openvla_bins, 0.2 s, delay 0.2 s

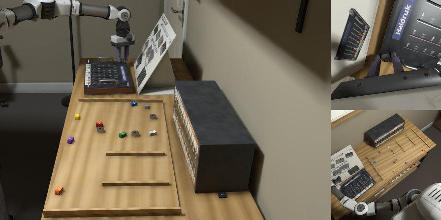R -213 -256 1859, -5 89 44, -76 25 -60, 31. Base. Camera 1462, 5 -89 -45

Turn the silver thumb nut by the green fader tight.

128 128 128 134 48 87 71 128 128 128
